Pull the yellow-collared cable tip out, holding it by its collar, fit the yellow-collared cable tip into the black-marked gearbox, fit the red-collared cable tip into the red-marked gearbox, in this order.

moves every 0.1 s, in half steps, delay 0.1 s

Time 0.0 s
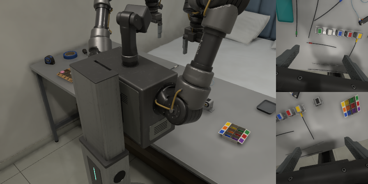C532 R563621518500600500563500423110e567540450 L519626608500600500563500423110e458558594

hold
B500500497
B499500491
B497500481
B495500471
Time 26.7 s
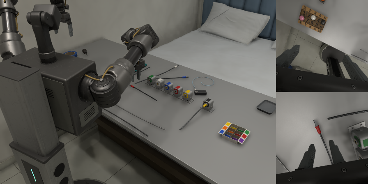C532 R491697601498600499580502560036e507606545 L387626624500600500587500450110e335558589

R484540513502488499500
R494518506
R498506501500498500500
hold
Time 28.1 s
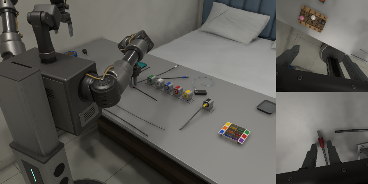C532 R488709604500600500571500570026e502614548 L387626624500600500587500450110e335558589

R500510500
R500510500
R500508500
R500508500
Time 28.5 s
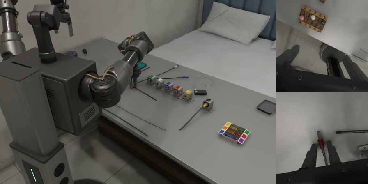C532 R488711604500600500571500570026e502616549 L387626624500600500587500450110e335558589

R500506500
R500500500
hold
hold
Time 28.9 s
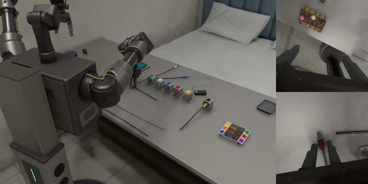C532 R488711604500600500571500570026e502616549 L387626624500600500587500450110e335558589

hold
hold
hold
R500500500500500500474
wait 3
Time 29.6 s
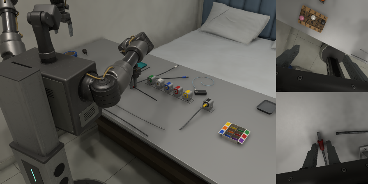C532 R488711604500600500571500570011e502616549 L387626624500600500587500450110e335558589

hold
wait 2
R499490498
R499474498
R500444500
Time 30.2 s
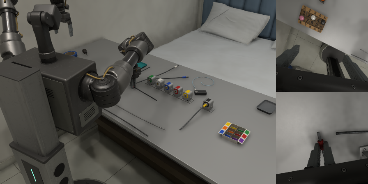C532 R488710604500600500571500570010e502615548 L387626624500600500587500450110e335558589

R500416500499500498500
R502396499
R503388498499502498500
R511394491499510498500
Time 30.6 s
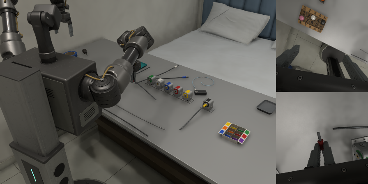C532 R488695604501600500571499570010e502603546 L387626624500600500587500450110e335558589

R524410482500520496500
R536436473502530495500e526452469
R543462467505538493500e535462469
R545484466505542493500e535468469
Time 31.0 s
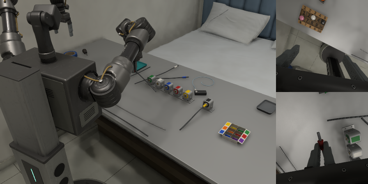C532 R493679601504600501580497559010e506594541 L387626624500600500587500450110e335558589

R547498465504542491500e536480471
R547502465502540492500
R547502465501540490500
R547500465501542490500e528496480
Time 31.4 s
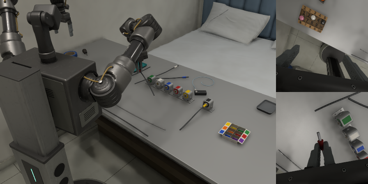C532 R501679594509600502593491536010e513591536 L387626624500600500587500450110e335558589

R546502463501542490500e521486479
R546502463501542490500e518484479
R546502463501540490500e519490480
R546502463500540491500e521498484
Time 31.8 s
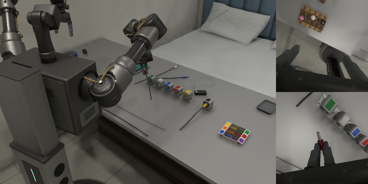C532 R509679588515599500598485513010e516590533 L387626624500600500587500450110e335558589

R546502463500542491500e517496486
R546500463497542490500e509492488
R546502463497540490500e506490490
R545500461497540490500e508494489
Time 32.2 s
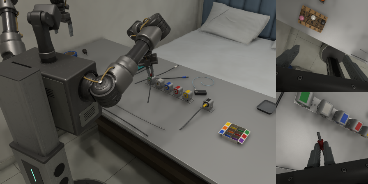C532 R518679581521598494596479483010e520588530 L387626624500600500587500450110e335558589

R545500461497542490500e512500489
R545502461497542490500e515506489
R545502461495542491500e510504494
R546508459495540491500e504498495
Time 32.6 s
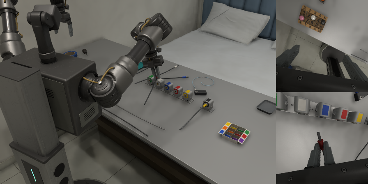C532 R526679575524596488588473462010e522588528 L387626624500600500587500450110e335558589

R547514458492540490500e505504497
R551536456491536489500e511522503
R553560455490530487500e517544509
R548582462491522489500e516560516
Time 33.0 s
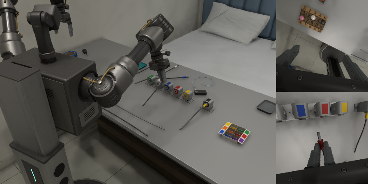C532 R536684566526594476572465440010e524592528 L387625624500600500587500450110e335558589

R536588478493512492500e514568517
R524578494496506497500e511566516
R515558506
R513534511
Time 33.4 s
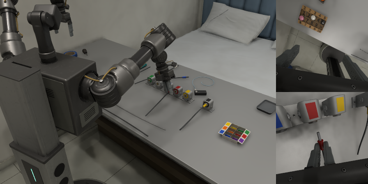C532 R542699562527592470566460436010e526604531 L387626624500600500587500450110e335558589

R512516514
R510504510
R506502506
hold
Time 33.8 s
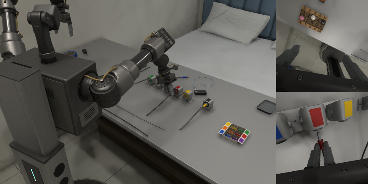C532 R545702564527592470566460436010e525607533 L387626624500600500587500450110e335558589

hold
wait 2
R503498505
R508498510502502499500
R510498510
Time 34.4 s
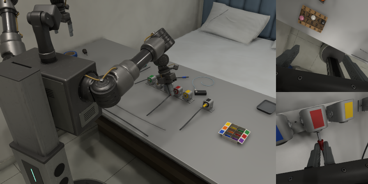C532 R545702565527592471566460436010e525607533 L387626624500600500587500450110e335558589

R510500510499500498500
R513498511497500495500
R512498509495500491500
R504498503492500490500
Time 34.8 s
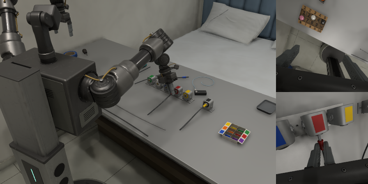C532 R546702566528591470565459436010e523608535 L387625624500600500587500450110e335558589

R503498501491500489500
R504498503491500491500
R505498504492500490500
R507498505
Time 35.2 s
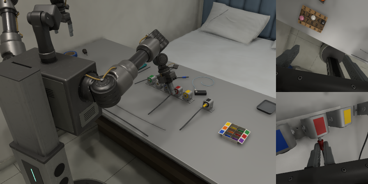C532 R547702567533587464562451439010e517611540 L387626624500600500587500450110e335558589

hold
R506498506502500503500
R505498504505500504500
R506498506507500505500
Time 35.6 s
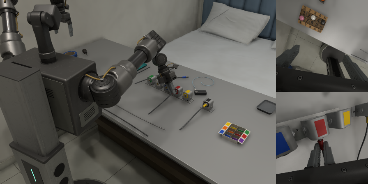C532 R548702567534587464562450439010e517612540 L387626624500600500587500450110e335558589

R508500507507500505500
hold
R507498505
R506498506
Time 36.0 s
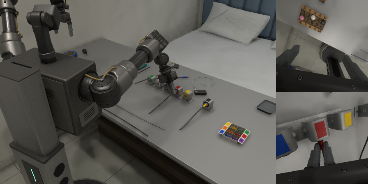C532 R548702568531589467563454438010e519611538 L387626624500600500587500450110e335558589

R505498504
R505498504
R505498504
hold
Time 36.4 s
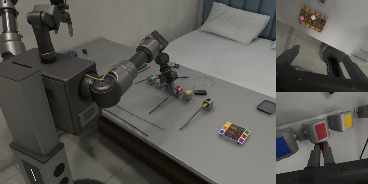C532 R549702569531589467563454438010e519611539 L387626624500600500587500450110e335558589

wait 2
R504498503
R503498501
R500498500
R499498498
hold
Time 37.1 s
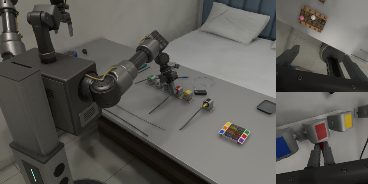C532 R549702569531589467563454437010e519611539 L387626624500600500587500450110e335558589

hold
hold
R503498501
R506498506500500500518
hold
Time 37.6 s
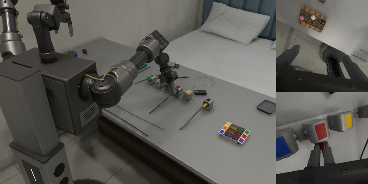C532 R549702569531589467563455437010e519611539 L387626624500600500587500450110e335558589

hold
hold
hold
hold
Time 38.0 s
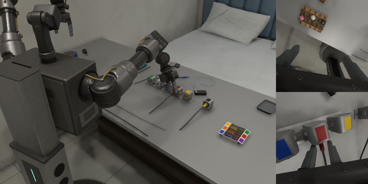C532 R550702569531589467563454437028e518612539 L387626624500600500587500450110e335558589

R497498499500500500508
R492486502
R484470504501500502500
R474444507508500507500
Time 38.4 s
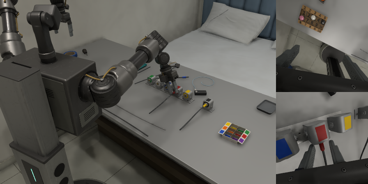C532 R549701570531589467563454437036e518610539 L387626624500600500587500450110e335558589

R470424508514500513500
R469416506522500520500
R471420502524500523500
R479440500522500522500e543444437
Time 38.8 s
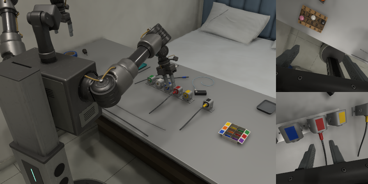C532 R543688571524594476567466434036e525597529 L387626624500600500587500450110e335558589

R485458502514500517500
hold
R497492502504500503500
hold
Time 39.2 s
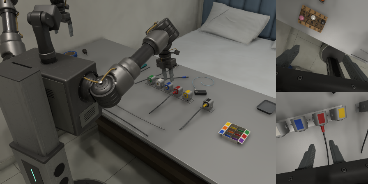C532 R541680571515598484570478431036e528592524 L387626624500600500587500450110e335558589

hold
hold
hold
hold
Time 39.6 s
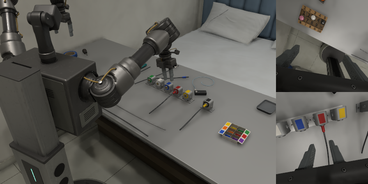C532 R541680571515598485570479431036e529592523 L387626624500600500587500450110e335558589

hold
hold
hold
hold
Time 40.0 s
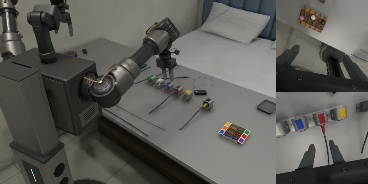C532 R541680571515598485570479431036e529592523 L387626624500600500587500450110e335558589

hold
hold
hold
hold
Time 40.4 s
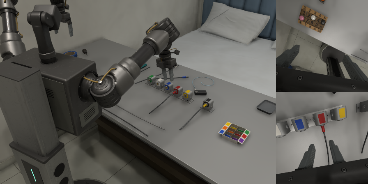C532 R541681571515598485570479431036e529592523 L387626624500600500587500450110e335558589

done
